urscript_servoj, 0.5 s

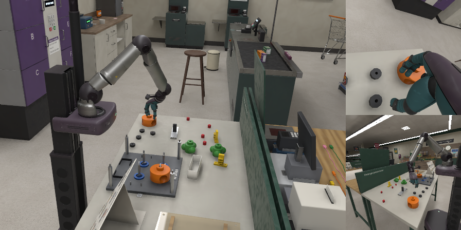R joints -27 48 19 100 -145 -42 57, 301 366 122, 0 -1 -100, -71 71 0, 54, tips 15 12 125, 24 81 125, 7 82 125, -10 40 66, -21 39 60. Torso joints 828. Base. Camera 647 -1485 964, -10 91 -40, 99 13 4
servoj([-0.4770, 0.8430, 0.3301, 1.7539, -2.5264, -0.7313, 0.9978])
rq_move(111)
set_thumb([0.015, 0.012, 0.125])
set_index([0.024, 0.081, 0.125])
set_middle([0.007, 0.082, 0.125])
set_ring([-0.010, 0.040, 0.066])
set_little([-0.021, 0.039, 0.060])
set_torso([0.828])
set_base([0.000, 0.000, 0.0000])

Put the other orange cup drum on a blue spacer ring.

servoj([-0.9072, 1.0564, 0.0978, 1.2833, -2.5170, -1.0758, 0.9427])
rq_move(112)
